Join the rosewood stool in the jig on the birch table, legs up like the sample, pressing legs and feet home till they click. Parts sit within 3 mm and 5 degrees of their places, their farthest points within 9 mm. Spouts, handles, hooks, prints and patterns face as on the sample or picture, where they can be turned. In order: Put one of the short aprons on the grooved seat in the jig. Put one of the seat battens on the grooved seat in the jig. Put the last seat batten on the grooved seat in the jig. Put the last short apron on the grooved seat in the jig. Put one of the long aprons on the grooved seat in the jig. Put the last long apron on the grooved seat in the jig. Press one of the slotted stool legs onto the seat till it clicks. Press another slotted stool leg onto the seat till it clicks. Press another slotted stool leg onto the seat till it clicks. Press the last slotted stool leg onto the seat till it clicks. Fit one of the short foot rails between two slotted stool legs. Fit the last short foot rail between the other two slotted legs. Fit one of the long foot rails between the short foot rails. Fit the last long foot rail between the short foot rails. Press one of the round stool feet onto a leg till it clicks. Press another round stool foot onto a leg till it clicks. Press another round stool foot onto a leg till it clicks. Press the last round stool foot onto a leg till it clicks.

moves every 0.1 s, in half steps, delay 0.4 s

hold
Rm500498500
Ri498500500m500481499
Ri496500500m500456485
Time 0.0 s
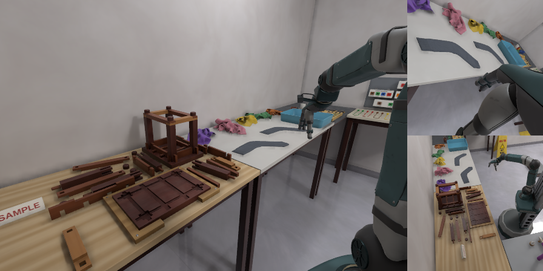C520 R600562437499600500520500598096t515488623i521606624m504606625e581495322

Ri495500500m501444462
Rm502458456
Ri498500500m502481468
hold
Rm501498493
Rm500500495
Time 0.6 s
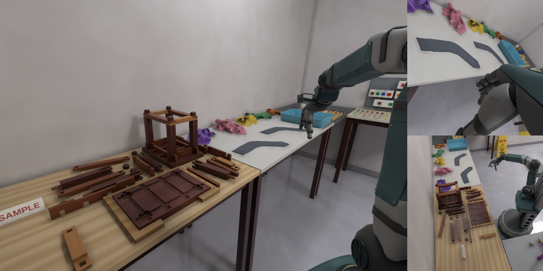C520 R600562437499600500520500598076t515488623i517605624m505553601e581495322

R500498500
R500490500e500490500
R500478500e500478500
R500468500e500466500
R500460500e500460500
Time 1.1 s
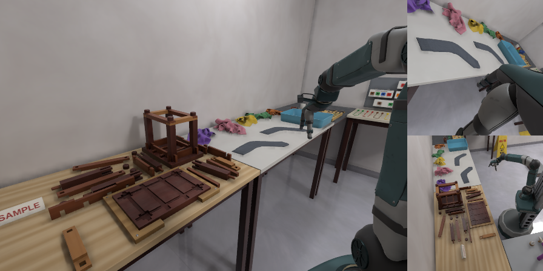C520 R600562437499600500520500598072t515488623i516605624m506543575e581495322

R500452500e500456500
R500444500e499456497
R500450500e500458500
R500456500e500458500
R500458500e500458500
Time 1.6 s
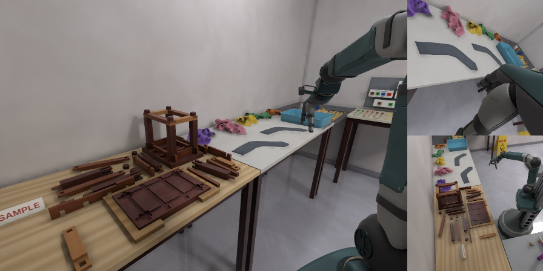C520 R600554437499600500520500598072t515488623i516605624m506544574e581489322

R500460500e500458500
R500458500e500458500
R500460500e500458500
R500460500e500458500
R500458500e500458500
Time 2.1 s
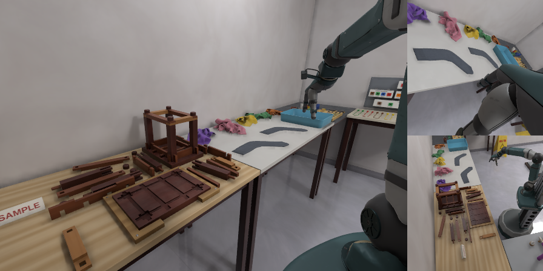C520 R600541437499600500520500598072t515488623i516605624m506544574e581477322

R500458500e500458500
R500460500e500458500
R500460500e500458500
R500456500e500458500
R500458500e500458500
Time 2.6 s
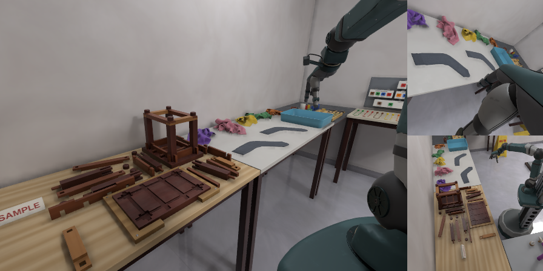C520 R600531437499600500520500598072t515488623i516605624m506544574e581467322

R500460500e500458500
R500460500e500458500
R500458500e500458500
R500458500e500458500
R500456500e500458500
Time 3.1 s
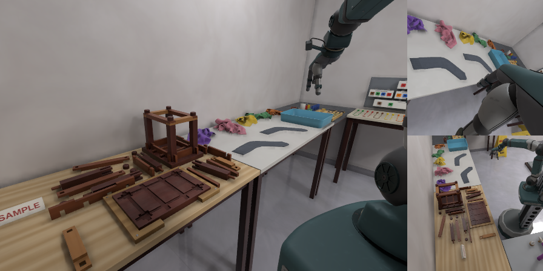C520 R600520437499600500520500598072t515488623i516605624m506544574e581456322

R500458500e500458500
R500462500e500458500
R500472500e501458503
R500482500e501470503
hold
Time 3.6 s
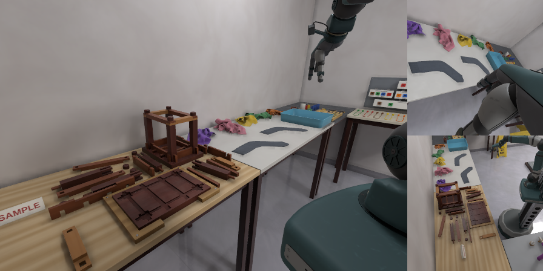C520 R600509437499600500520500598072t515488623i516605624m506544574e581445322

hold
hold
B500500501
B500500505
B500500511
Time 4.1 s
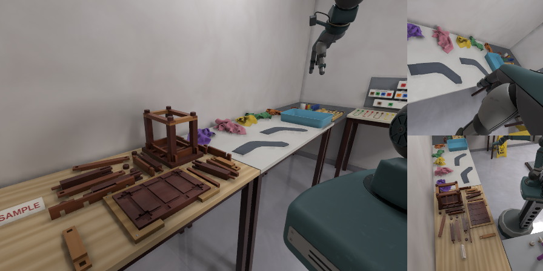C520 R600504437499600500520500598072t515488623i516605624m506544574e581436323

B500500518
B500500523
B500500528
B500500533
B500500538
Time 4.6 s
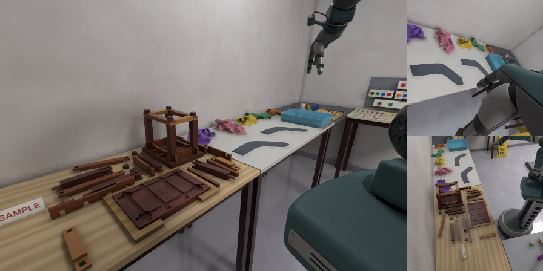C520 R597504438499600500518500598072t515488623i516605624m506544574e581437322

R498500499 B500500543
B500500548
B500500553
B500500558
B500500562
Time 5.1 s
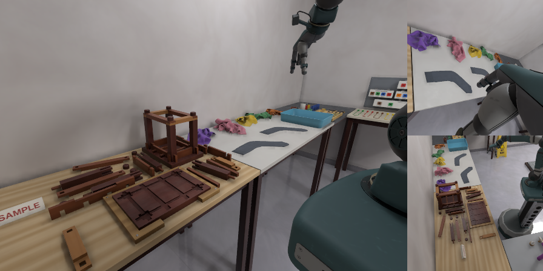C520 R581504438499600500507500600072t515488623i516605624m506544574e579437322

B500500566
R497500501 B500500570
B500500573
B500500576
B500500579
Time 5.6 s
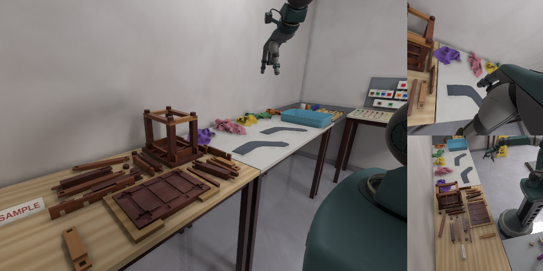C520 R553504434499600500487500599072t515488623i516605624m506544574e574437320

B500500582
B500500584
B500500586
B500500588
B500500589
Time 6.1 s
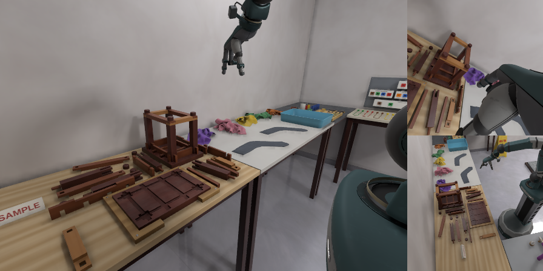C520 R517504420499600499460500592072t515488623i516605624m506544574e569437317

B500500590
B500500592
B500500591
B500500591
B500500590
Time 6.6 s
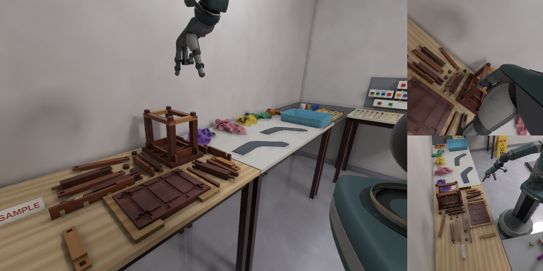C520 R483504393499600499434500575072t515488623i516605624m506544574e565437311

B500500590
B500500589
B500500587
B500500585
B500500584
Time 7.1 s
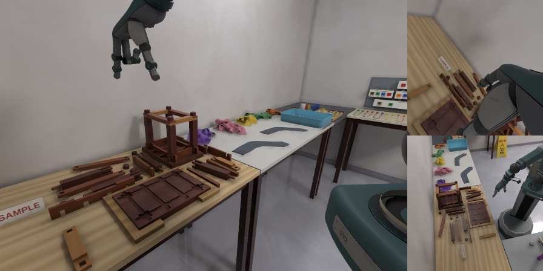C520 R458504355500600499413500550072t515488623i516605624m506544574e562437303

B500500581
B500500578
B500500574
B500500571
B500500567
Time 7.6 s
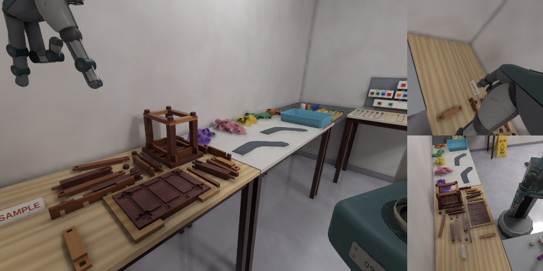C520 R447504314500600499402500521072t515488623i516605624m506544574e562437296

B500500564
R500498500 B500500559
B500500554
B500500550
R500500500 B500500546
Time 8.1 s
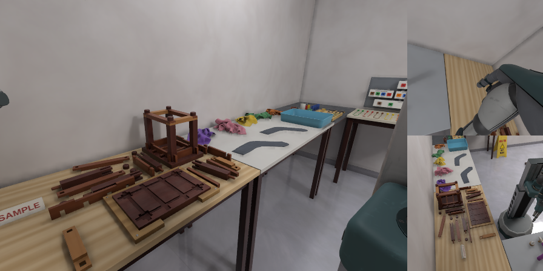C520 R448504278500600499400500495072t515488623i516605624m506544574e563437290

B500500541
B500500535
B500500529
R500500500 B500500524
B500500519
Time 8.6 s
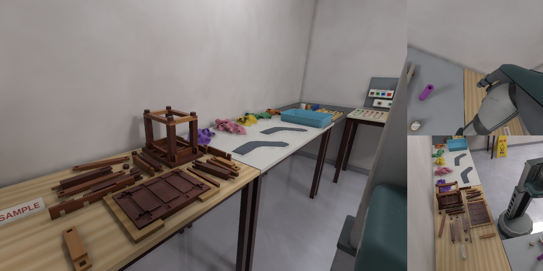C520 R454504253500600499403500477072t515488623i516605624m506544574e565437286

R499500502 B500500514
B500500508
hold
B497500500
B492500500
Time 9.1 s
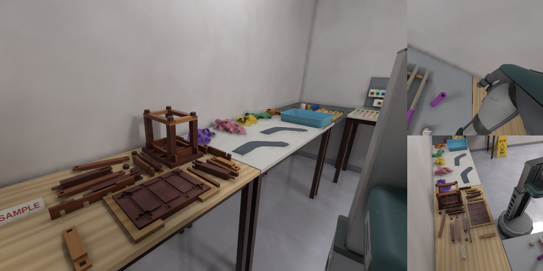C520 R459504241500600499405500468072t515488623i516605624m506544574e567437284

B486500501
B482500503
B477500503
B472500504
B468500505
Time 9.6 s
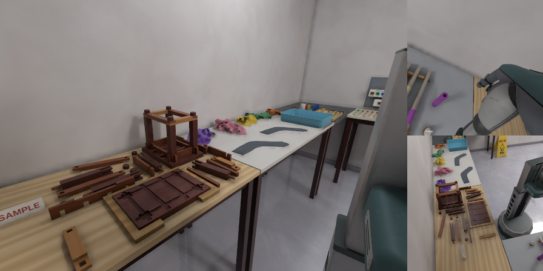C520 R460504241500600499406500467072t515488623i516605624m506544574e568437285

B464500506
B459500506
B455500506
B451500507
B447500508
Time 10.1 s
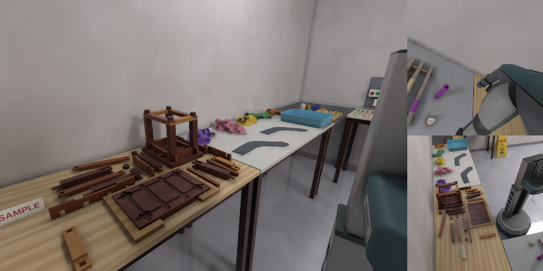C520 R469504251500600499406500466072t515488623i516605624m506544574e575437294

B443499509
B440499509
B437499508
B434500507
B431499509
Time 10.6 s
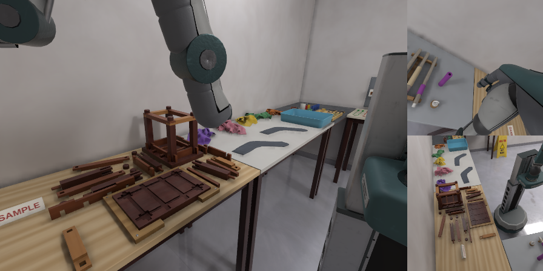C520 R485504268500600499407500464072t515488623i516605624m506544574e590437313

B429499510
B427499511
B425499509
B424499510
B423499510
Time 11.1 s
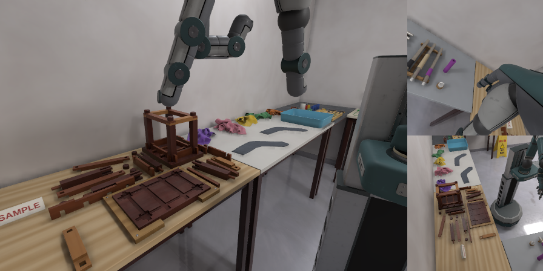C520 R506504292500600499408500460072t515488623i516605624m506544574e609437340

B422499510
B421499510
B421499510
B421499511
B421499511
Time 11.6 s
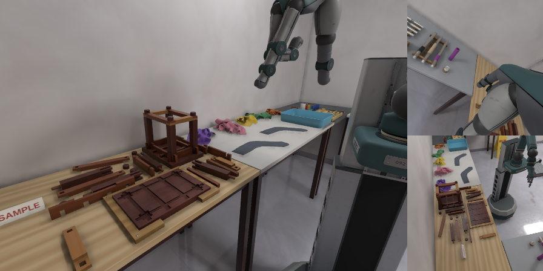C520 R530504321500600499410500457072t515488623i516605624m506544574e630437373

B422499510
B423499510
B424500510
B426500509
B428499510
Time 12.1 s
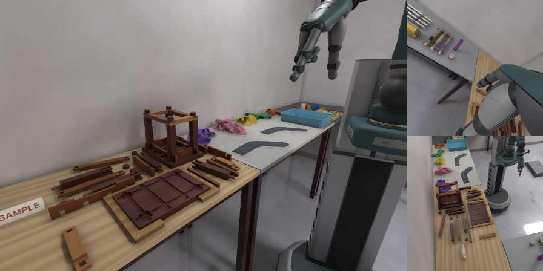C520 R553504352500600499412500453072t515488623i516605624m506544574e651437408

B430499512
B433499509
B435500508
B438500508
B441500509
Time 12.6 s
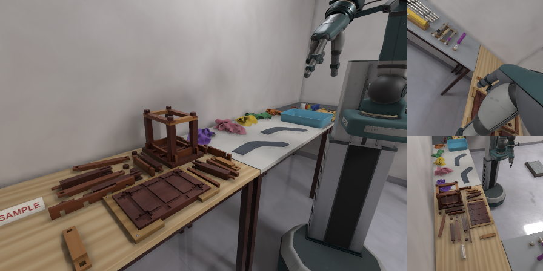C520 R573504382501600499413500450072t515488623i516605624m506544574e669437442

R500500500 B445499509
B449500508
B453500506
B456500505
B460500506
